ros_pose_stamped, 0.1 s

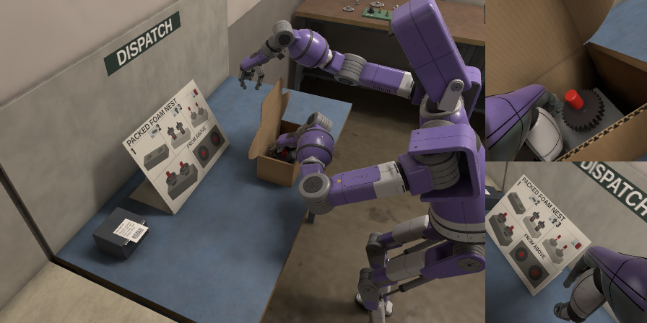R 697 -66 1128, 0 0 -100, 94 34 0, 16, tips 15 25 125, 15 69 125, 7 43 74, -10 40 66. L 519 -9 894, 0 -1 -100, -100 0 0, 71, tips 15 -3 124, 21 -89 125, 3 -89 125, -12 -89 122. Base. Camera 232 1042 1840, 30 -68 -67, -91 -41 0
right_pose: {position: {x: 0.6968, y: -0.0655, z: 1.1282}, orientation: {x: 0.576, y: 0.818, z: -0.001, w: 0.000}}
right_gripper: {position: 0.0161}
right_thumb: {thumb_x: 0.0150, thumb_y: 0.0248, thumb_z: 0.1247}
right_index: {index_x: 0.0148, index_y: 0.0689, index_z: 0.1254}
right_middle: {middle_x: 0.0067, middle_y: 0.0430, middle_z: 0.0739}
right_ring: {ring_x: -0.0102, ring_y: 0.0402, ring_z: 0.0660}
left_pose: {position: {x: 0.5186, y: -0.0086, z: 0.8944}, orientation: {x: 0.707, y: -0.707, z: 0.004, w: 0.003}}
left_gripper: {position: 0.0706}
left_thumb: {thumb_x: 0.0153, thumb_y: -0.0034, thumb_z: 0.1244}
left_index: {index_x: 0.0208, index_y: -0.0887, index_z: 0.1252}
left_middle: {middle_x: 0.0031, middle_y: -0.0891, middle_z: 0.1253}
left_ring: {ring_x: -0.0124, ring_y: -0.0892, ring_z: 0.1218}
base: {forward: 0.0000, left: 0.0000, turn_left: 0.000}

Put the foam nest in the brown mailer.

right_pose: {position: {x: 0.6968, y: -0.0655, z: 1.1281}, orientation: {x: 0.576, y: 0.818, z: -0.001, w: 0.000}}
right_gripper: {position: 0.0156}
right_thumb: {thumb_x: 0.0151, thumb_y: 0.0248, thumb_z: 0.1247}
right_index: {index_x: 0.0147, index_y: 0.0686, index_z: 0.1253}
right_middle: {middle_x: 0.0066, middle_y: 0.0431, middle_z: 0.0741}
right_ring: {ring_x: -0.0102, ring_y: 0.0401, ring_z: 0.0653}
left_pose: {position: {x: 0.5186, y: -0.0086, z: 0.8934}, orientation: {x: 0.707, y: -0.707, z: 0.002, w: 0.004}}
left_gripper: {position: 0.0726}
left_thumb: {thumb_x: 0.0153, thumb_y: -0.0014, thumb_z: 0.1243}
left_index: {index_x: 0.0205, index_y: -0.0890, index_z: 0.1253}
left_middle: {middle_x: 0.0031, middle_y: -0.0904, middle_z: 0.1254}
left_ring: {ring_x: -0.0124, ring_y: -0.0910, ring_z: 0.1217}
base: {forward: 0.0000, left: 0.0001, turn_left: 0.000}
